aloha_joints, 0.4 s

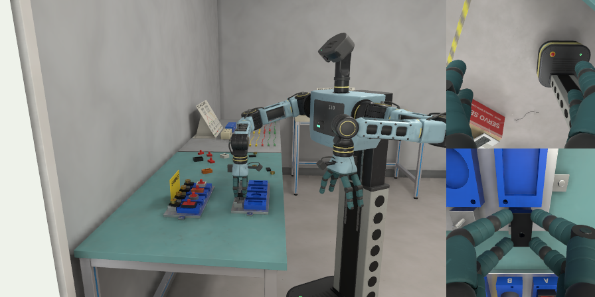R joints 76 17 -88 76 77 -84 -1, 513 -41 74, 1 0 -100, 49 87 1, 18, tips 19 -15 130, 19 18 131, -19 17 131, -19 -17 131. L joints 102 92 -97 119 -88 94 -63, 373 400 199, 0 0 -100, 0 -100 0, 112, tips 19 66 131, 19 -66 131, -19 -66 131, -19 66 131. Torso joints 768. Base. Camera 1077 1201 621, -36 -90 -25, -93 37 -3
[1.780, 1.612, -1.695, 2.082, -1.537, 1.649, -1.098, 1.00, 0.019, 0.066, 0.131, 0.019, -0.066, 0.131, -0.019, -0.066, 0.131, -0.019, 0.066, 0.131, 1.327, 0.301, -1.543, 1.335, 1.349, -1.463, -0.018, 0.16, 0.019, -0.015, 0.130, 0.019, 0.018, 0.131, -0.019, 0.017, 0.131, -0.019, -0.017, 0.131, 0.768, 0.000, 0.000, 0.000]

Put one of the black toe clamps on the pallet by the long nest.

[1.780, 1.612, -1.695, 2.082, -1.538, 1.649, -1.098, 1.00, 0.019, 0.066, 0.131, 0.019, -0.066, 0.131, -0.019, -0.066, 0.131, -0.019, 0.066, 0.131, 1.314, 0.304, -1.549, 1.335, 1.337, -1.445, -0.028, 0.03, 0.019, 0.002, 0.123, 0.019, -0.009, 0.117, -0.019, -0.010, 0.117, -0.019, 0.010, 0.117, 0.768, 0.000, 0.000, 0.000]
